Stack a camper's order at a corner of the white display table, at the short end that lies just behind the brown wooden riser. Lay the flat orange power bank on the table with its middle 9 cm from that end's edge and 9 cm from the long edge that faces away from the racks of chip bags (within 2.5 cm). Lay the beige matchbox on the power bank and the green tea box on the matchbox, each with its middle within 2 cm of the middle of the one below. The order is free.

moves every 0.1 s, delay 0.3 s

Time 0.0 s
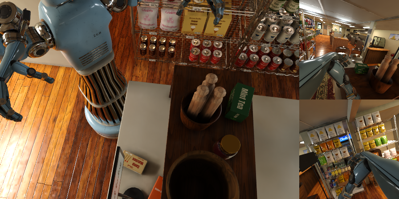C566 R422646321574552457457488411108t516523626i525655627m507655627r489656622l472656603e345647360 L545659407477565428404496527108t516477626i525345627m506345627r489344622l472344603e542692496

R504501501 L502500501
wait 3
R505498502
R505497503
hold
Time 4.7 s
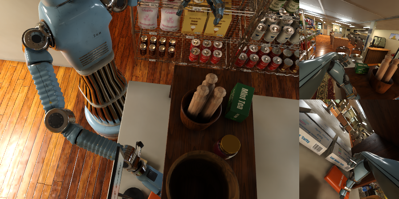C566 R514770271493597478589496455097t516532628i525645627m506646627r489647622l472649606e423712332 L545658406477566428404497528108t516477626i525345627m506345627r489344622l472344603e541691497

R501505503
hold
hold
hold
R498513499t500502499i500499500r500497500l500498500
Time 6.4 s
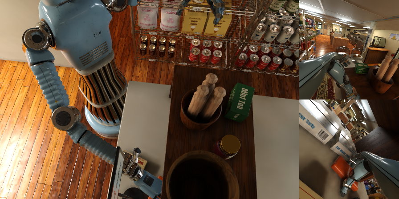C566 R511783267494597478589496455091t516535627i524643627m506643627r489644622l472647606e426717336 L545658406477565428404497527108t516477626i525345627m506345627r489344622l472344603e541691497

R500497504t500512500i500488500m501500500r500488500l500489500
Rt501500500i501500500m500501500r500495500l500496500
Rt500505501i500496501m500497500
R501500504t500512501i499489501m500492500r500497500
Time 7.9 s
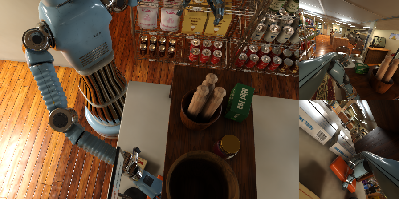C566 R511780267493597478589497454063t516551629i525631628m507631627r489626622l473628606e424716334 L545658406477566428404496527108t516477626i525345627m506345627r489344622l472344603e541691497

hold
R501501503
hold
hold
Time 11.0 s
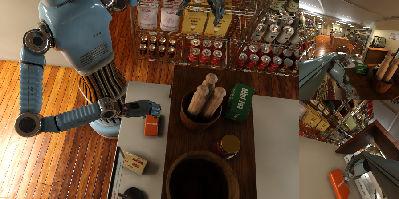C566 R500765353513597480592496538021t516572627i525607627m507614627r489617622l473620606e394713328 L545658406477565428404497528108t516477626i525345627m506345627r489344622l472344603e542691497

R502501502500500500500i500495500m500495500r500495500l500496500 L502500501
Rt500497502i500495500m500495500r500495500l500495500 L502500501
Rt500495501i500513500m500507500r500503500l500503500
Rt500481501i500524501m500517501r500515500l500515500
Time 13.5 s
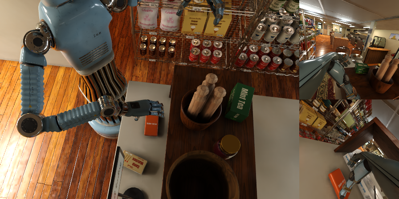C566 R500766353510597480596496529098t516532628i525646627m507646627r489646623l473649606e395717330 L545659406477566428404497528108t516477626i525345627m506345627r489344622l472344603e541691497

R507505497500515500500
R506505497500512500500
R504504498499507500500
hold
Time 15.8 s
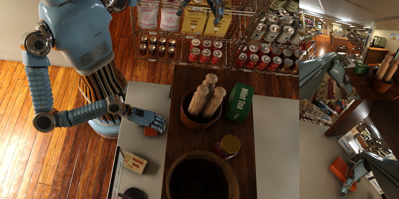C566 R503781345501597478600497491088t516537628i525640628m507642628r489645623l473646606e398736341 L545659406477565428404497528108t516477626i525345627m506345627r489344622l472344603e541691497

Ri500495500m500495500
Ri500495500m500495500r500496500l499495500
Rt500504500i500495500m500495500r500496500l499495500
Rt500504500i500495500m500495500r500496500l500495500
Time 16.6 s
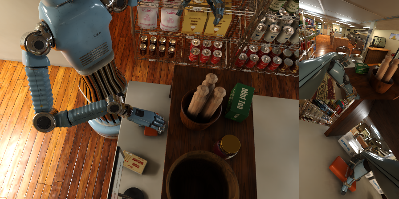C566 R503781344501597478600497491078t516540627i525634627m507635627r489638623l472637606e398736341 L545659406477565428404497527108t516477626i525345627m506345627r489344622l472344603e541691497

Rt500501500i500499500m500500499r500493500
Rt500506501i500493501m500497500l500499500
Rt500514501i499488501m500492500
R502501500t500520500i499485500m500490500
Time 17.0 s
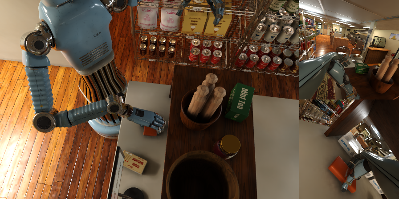C566 R503781344501597478600497491069t516546628i525634627m507631628r489632623l473630606e398736341 L545659406477565428404497527108t516477626i525345627m506345627r489344622l472344603e541691497

R502496501
R502489502t501519499i499485499m500489499r500497500l500498500
R502484503
R501484503
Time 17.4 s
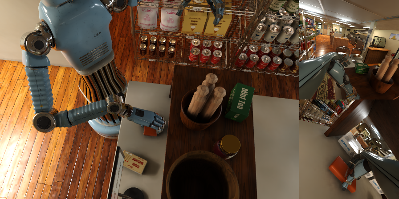C566 R503781345501597478600497491064t516550629i525630628m506630627r489627622l473629606e398736341 L545659406477565428404497527108t516477626i525345627m506345627r489344622l472344603e541691497

R501491501r500496500
R502498500
hold
hold
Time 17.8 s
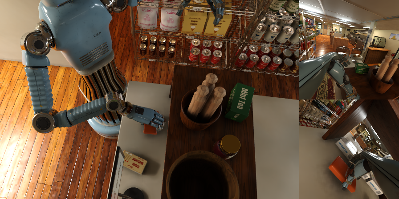C566 R503775345501597477600497491063t516551628i524630628m507631628r489626622l473628606e398734339 L545659406477565428404497527108t516477626i525345627m506345627r489344622l472344603e541691497

R500498511500494499500
R497495522500488499500
R495495528500485500500e472480488
R496497530500483500500e474478487
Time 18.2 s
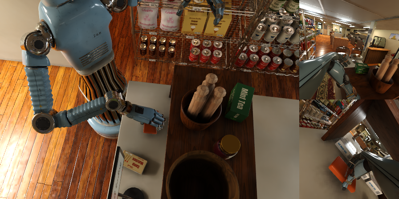C566 R503774346501597478600497492063t516551628i524630628m507630628r489626622l473628606e399733339 L545659406477565428404497527108t516477626i525345627m506345627r489344622l472344603e541691497

R495498531501483500500e475478488
R494499531501483500500
R494500530501482501500
R494501530501482501500
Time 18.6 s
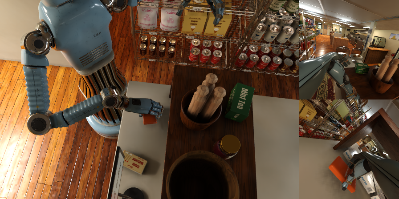C566 R501771358508597478599496517063t516551628i524630628m507630628r489626622l473628606e396729336 L545659406477565428404497528108t516477626i525345627m506345627r489344622l472344603e541691497

R495503528501483500500
R495504526500484500500
R495507523500485501500
R496511520501487501500
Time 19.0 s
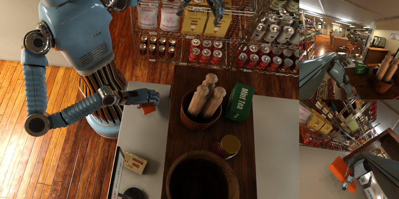C566 R497771373514597481589496545063t516551628i524630628m507630628r489626622l473628606e397722332 L545659406477565428404497527108t516477626i525345627m506345627r489344622l472344603e541691497

R497517516501491500500
R498521513501495500500
R499519510
R500515506
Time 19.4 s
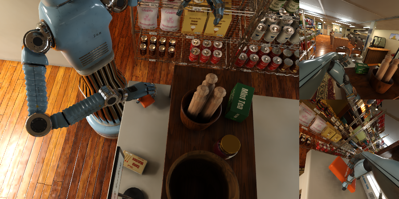C566 R495774381517597484580496560063t516551628i524630628m507630628r489626622l473628606e400718330 L545659406477565428404497527108t516477626i525345627m506345627r489344622l472344603e541691497

R501509503
R501504502
hold
hold
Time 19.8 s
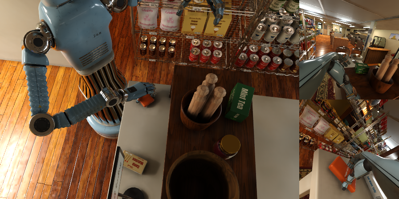C566 R494781384517597485578496562063t516551628i524630628m507630628r489626622l473628606e400722332 L545659406477566428404497528108t516477626i525345627m506345627r489344622l472344603e542691497

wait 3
R501501501
hold
hold
R501502501t500514500i500489500m500492500r500497500
Rt500505500i500496500m500497500r500499500
Rt500499500i500501500m500501500r500501500l500501500
Rt500497500i500503500m500503500r500504500l500504500
Rt500495500i500505500m500505500r500506500l500506500
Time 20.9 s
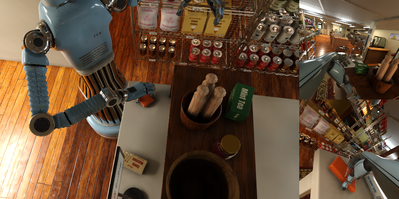C566 R494781384517597485578496562063t516550629i525630628m507630628r489626622l473628606e400723332 L545659406477565428404497527108t516477626i525345627m506345627r489344622l472344603e542691497

Rt500489499i500510500m500510500r500514500l500512501
Ri500507500m500507500
hold
R501500502l500503499
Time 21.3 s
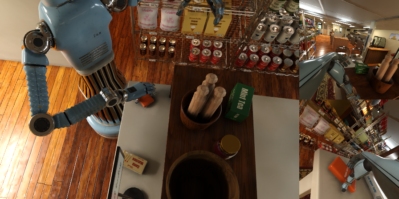C566 R494781384517597485578496562073t516546628i525635628m507635628r489631623l473633606e400723332 L545659406477565428404497527108t516477626i525345627m506345627r489344622l472344603e542691497

R497486504499499500500
R493472502498498498500l500502499
R490470488495494495500
R489476474493491492500
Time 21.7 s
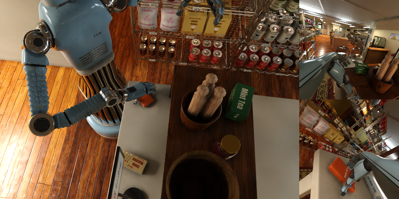C566 R493779384517597485578496562086t516538627i525640628m507641628r489641622l473642607e400723332 L545659406477565428404497527108t516477626i525345627m506345627r489344622l472344603e542691497

R492486475494492494500
R495495481497495497500
R497499486498496498500
R498499490498496499500
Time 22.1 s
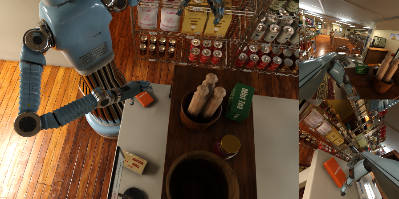C566 R488766376529593479571494571087t516537627i525640628m507641628r489641622l473643606e393706326 L545658406477565428404497528108t516477626i525345627m506345627r489344622l472344603e541691497

R498498495498495499500t500498499i500502499m500502499r500503500l500502500e491453496
R501498486498498498500t500493500i500505499m500505499r500506500l500503501e479475500
R500499478497499498500i500505500m500505500r500505500e461504505
R497498480497497499500
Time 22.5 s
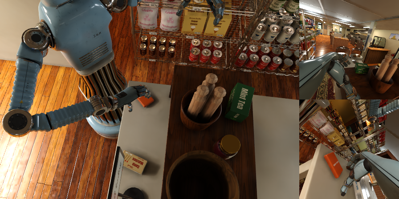C566 R487764368533592479566493574087t516537627i525641628m507641628r489641622l473644606e392695324 L545659406477565428404497527108t516477626i525345627m506345627r489344622l472344603e542691497

R495498477498496499500t500500501l500503499
R494499466498496498500l500503499
R491499455497495497500
R489500450498494497500e471519511
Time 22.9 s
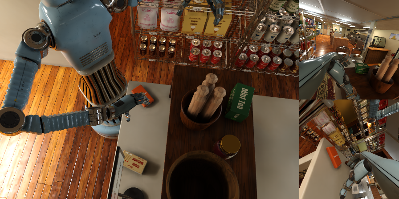C566 R485763357537590477563494577099t516531627i525646627m507646627r489647623l473647607e388691324 L545659406477565428404497528108t516477626i525345627m506345627r489344622l472344603e542692497

R488500450499493497500
R488501450500493497500
R488503450500494497500
R490505453499494497500
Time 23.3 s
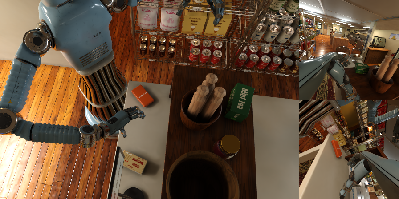C566 R480761336543587478555493583097t516532628i525646627m507646628r489647623l473650606e378701327 L545658406477565428404497528108t516477626i525345627m506345627r489344622l472344603e542692497

R491508455499495497500
R493509461499496497500
R495509469499496498500
R498507483499498499500
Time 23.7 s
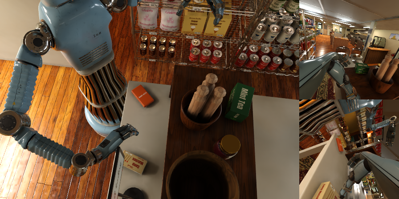C566 R475762314551584483546490588097t516532628i525646627m507646628r489647623l473650606e381706328 L545659406477565428404497527108t516477626i525345627m506345627r489344622l472344603e542692497

hold
hold
hold
R505515500t500502499i500497500m500497500r500497500l500497500
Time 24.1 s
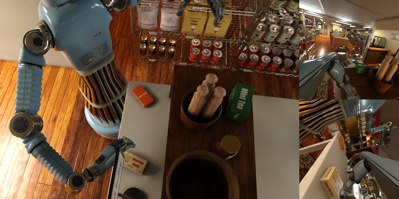C566 R473764303556582486541488591097t516532628i525646627m507646628r489647623l473650606e392710327 L545659406477566428404497527108t516477626i525345627m506345627r489344622l472344603e541692497

R509529498499500501500t500502500i500499500m500499500
R511531498t500507500i500495501m500498500r500498500
R510527499499500502500t500502500i500498501
R507521501t500505501i500495501m500497500
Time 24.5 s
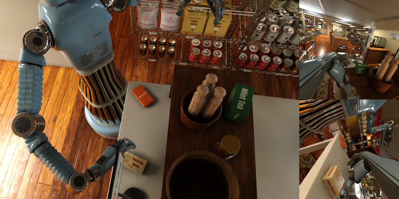C566 R475770302556582485541489591094t516533628i525644627m507644627r489644622l473647606e396713328 L545659406477566428404497527108t516477626i525345627m506345627r489344622l472344603e541692497

R505516503t500498500i500500499m500499500
R502508503500500501500t500503500i500497500m500498500
Rt500497498i500503499m500501500
R500499505
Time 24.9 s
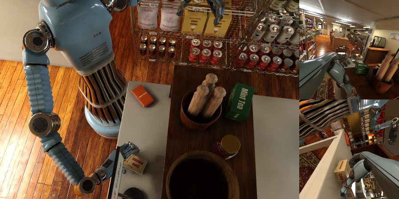C566 R478779301555582485541490591087t516538629i525640628m507643627r489644622l473647606e406717330 L545659406477566428404497527108t516477626i525345627m506345627r489344622l472344603e541692497

hold
Rt500503500i500495500m500495500r500495500l500495500
Ri500495500m500495500
Rt500505501i500495500m500495500r500495500l500495500
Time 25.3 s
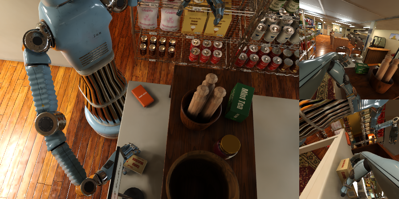C566 R478781300554583485541489591091t516535627i525643627m507643627r489644622l473647606e411718331 L545659406477566428404497527108t516477626i525345627m506345627r489344622l472344603e541691497

Rt500505501i500495500m500495500r500495500l500495500
Rt500505500i500495500m500495500r500495500l500495500
Ri500495500m500495500r500495500l500495500
Rt500504500i500495500m500495500r500495500l500495500
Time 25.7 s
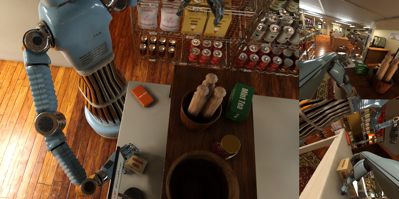C566 R478781300554583485541490591079t516540628i525636627m507637627r489637622l473639606e411717331 L545659406477566428404497528108t516477626i525345627m506345627r489344622l472344603e541692497

Rt500501500i500499500m500500499r500494500l499495500
Rt500503501i500498501m500499500
Rt500507501i500495501m500498500r500499500
R500498506t500510501i500493501m500496501r500499500
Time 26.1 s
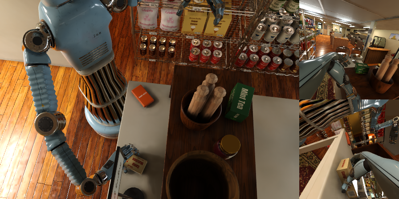C566 R478781300554583485541490591072t516544628i525632627m507633627r489632622l473633606e411718331 L545659406477566428404497528108t516477626i525345627m506345627r489344622l472344603e542692497

R500491505499500500500t500508500m500496500r500498500
R500483505t500507500i499492500m500495500l500499500
R499478506r500498500
R500477506t500507500r500498500
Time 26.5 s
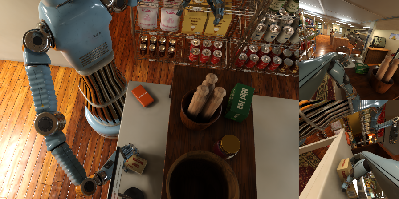C566 R478780300554583485541490591068t516548628i525632628m507633628r489630622l472631606e411717331 L545659406477565428404497527108t516477626i525345627m506345627r489344622l472344603e541692497

R501486504
R501496503
hold
hold
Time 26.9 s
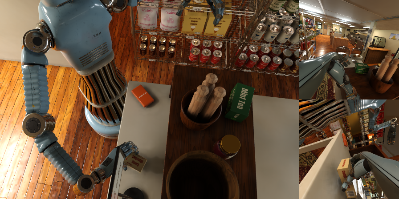C566 R478771301554582484541490591068t516548628i525631628m507633628r489628622l472630606e402714329 L545659406477565428404497528108t516477626i525345627m506345627r489344622l472344603e542692497

hold
hold
hold
R500500502
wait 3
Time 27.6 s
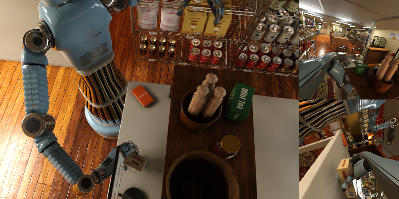C566 R478771301555582485541490591068t516548628i525631628m507633628r489628622l472630606e401714329 L545659406477566428404497527108t516477626i525345627m506345627r489344622l472344603e541692497

R506499518500502500500
R510498535500503500500e463503501
R510497545500503500500e459500503
R511496549500504500500e460500505
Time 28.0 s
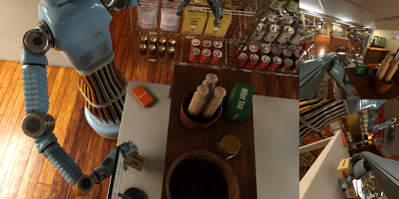C566 R479770302555582484541490591068t516548628i525631628m507632628r489628622l472630606e401714329 L545659406477566428404497527108t516477626i525345627m506345627r489344622l472344603e541692497

R512497552500505500500e463501506
R511496553501506500500e466499507
R510496553501506500500e470497506
R510497554500506500500e474495505
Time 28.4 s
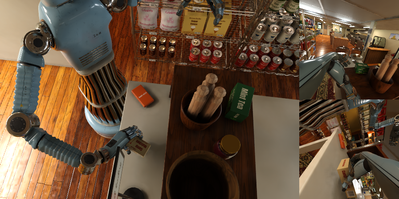C566 R483769321553582480547491588068t516548628i525631628m507632628r489628622l472630606e387714329 L545659406477565428404496528108t516477626i525345627m506345627r489344622l472344603e541692497

R510497555501506500500e480492503
R510496553501506500500
R508497542501504500500
R507498529501502500500
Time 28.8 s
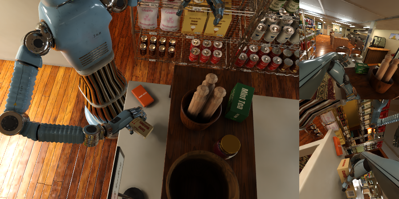C566 R486767344551582474556491582068t516548628i525631628m507632628r489628622l472630606e379711329 L545659406477566428404496528108t516477626i525345627m506345627r489344622l472344603e542692497

R507499525501502500500e486502504
R507498527502502501500e486504504
R505498532e480514507
R504499533501502502500e474525511
